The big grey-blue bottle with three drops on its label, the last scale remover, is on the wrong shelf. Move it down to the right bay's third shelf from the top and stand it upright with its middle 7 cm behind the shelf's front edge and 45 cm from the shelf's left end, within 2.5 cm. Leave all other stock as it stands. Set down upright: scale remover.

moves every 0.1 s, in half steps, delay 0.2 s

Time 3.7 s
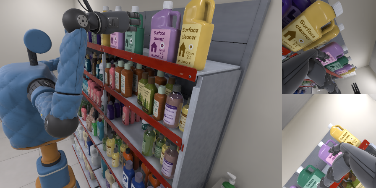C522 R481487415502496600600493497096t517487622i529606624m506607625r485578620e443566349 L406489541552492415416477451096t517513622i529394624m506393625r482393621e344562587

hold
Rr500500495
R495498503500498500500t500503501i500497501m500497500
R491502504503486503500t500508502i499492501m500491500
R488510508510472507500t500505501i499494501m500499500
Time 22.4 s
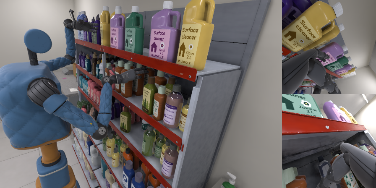C522 R504559493569515571566447447096t517487622i529606623m506607625r487540566e451625420 L406489542552491415416477451096t517513622i529394624m506393625r482393621e344562587

R538492529502496504500
R536496525
R533498524502498504500
R527498521502498504500
R519498513
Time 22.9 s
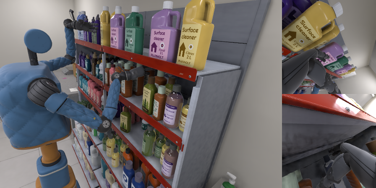C522 R516556503566515573569448449096t517487622i529606623m506607625r487540566e455619427 L406489542552491415416477451096t517513622i529394624m506393625r482393621e344562587

R509498505501500502500
hold
hold
hold
hold
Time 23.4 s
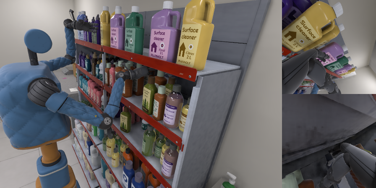C522 R521556507565516574570450449096t517487622i529606623m506607625r487540566e456616430 L406489542552491415416477451096t517513622i529394624m506393625r482393621e344562587

R499498498
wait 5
Rr500500502
Rr500499516
Rr500514541
Rr497544551
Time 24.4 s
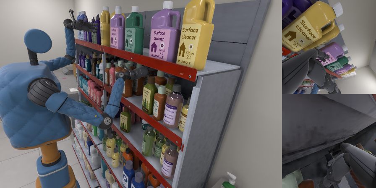C522 R521556507565516574570450449096t517487622i529606623m506607625r487540567e456616430 L406489542552491415416477451096t517513622i529394624m506393625r482393621e344562587

Rr495559537
Rr496552513
R498498496r498524500
Rr499512498
hold
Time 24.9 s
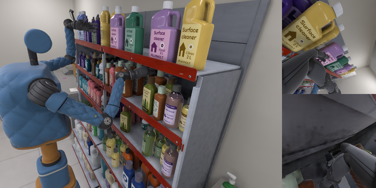C522 R521556507565516574570450449096t517487622i529606623m506607625r483595623e456616430 L406489542552491415416477451096t517513622i529394624m506393625r482393621e344562587

hold
hold
hold
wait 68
R511494506498502501500
R528492513499502503500
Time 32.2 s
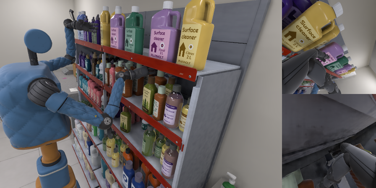C522 R521557507565516574570450449096t517487622i529606623m506607625r482607621e456616430 L406489542552491415416477451096t517513622i529394624m506393625r482393621e344562587

R534492515499504503500
R536492512496506502500
R537492509494508501500
R537494505494508501500
R536496501492510502500
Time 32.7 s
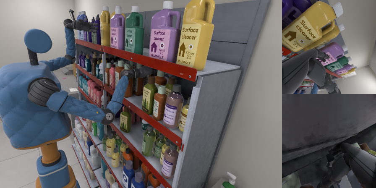C522 R530555511568519571569450448096t517487622i529606623m506607625r482607621e457612434 L406489542552491415416477451096t517513622i529394624m506393625r482393621e344562587

R537496499492512502500
R538496496494514501500
R538498496494516501500
R536498497496514502500
R536496497498512501500
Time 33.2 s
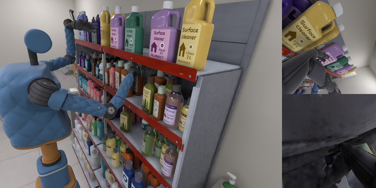C522 R541555511575525561563447444096t517487622i529606623m506607625r482607621e459604439 L406489542552491415416477451096t517513622i529394624m506393625r482393621e344562587

R537496503500510500500
R538498511505504497500m500500499
R537498518514498496500
R531496519520496495500
R518500510525496497500
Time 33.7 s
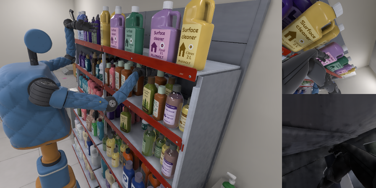C522 R553555513580523555558448438096t517487622i529606623m506607624r482607621e460597445 L406489542552491415416477451096t517513622i529394624m506393625r482393621e344562587

R505504497527498501500
R500506491528498503500
R504512489531500505500
R507528486533502509500
R507544481532502512500i500498501
